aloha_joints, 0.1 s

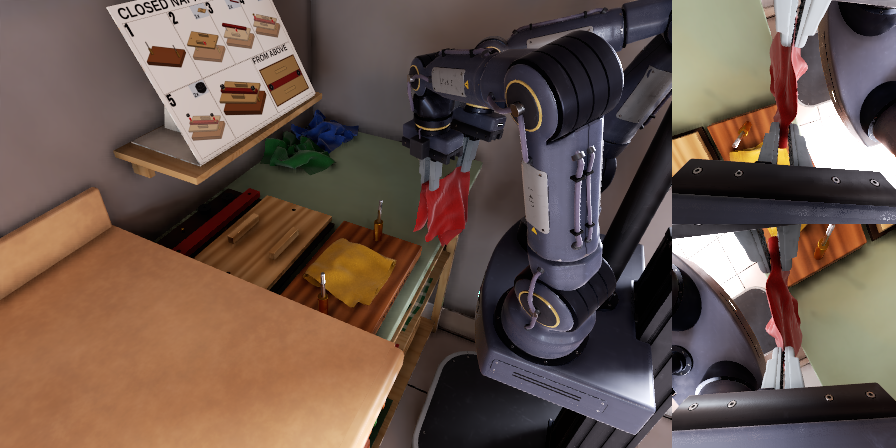R joints -114 30 -99 119 20 70 -60, 286 -76 198, 1 15 -99, 91 -40 -5, 3. L joints -26 18 16 104 -14 74 -66, 330 24 198, -8 -7 -99, -92 40 5, 11. Torso joints 438. Base. Camera 161 797 680, 35 -71 -61, -89 -45 1
[-0.450, 0.312, 0.276, 1.809, -0.243, 1.290, -1.144, 0.10, -1.998, 0.523, -1.725, 2.069, 0.345, 1.221, -1.043, 0.02, 0.438, 0.000, 0.000, 0.000]

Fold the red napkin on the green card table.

[-0.397, 0.183, 0.243, 1.924, -0.201, 1.297, -1.108, 0.05, -1.940, 0.525, -1.569, 2.035, 0.391, 1.245, -1.081, 0.01, 0.438, 0.000, 0.000, 0.000]
